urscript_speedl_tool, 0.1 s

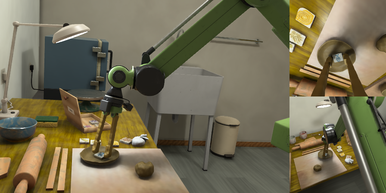R -105 408 913, -13 97 -20, 83 0 -56, 38. Camera 447, 2 22 97, 100 -10 0

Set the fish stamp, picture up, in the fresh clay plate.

speedl(in_tool([0.000, 0.000, 0.000, 0.00, 0.00, 0.00]), a=5)
rq_move(135)
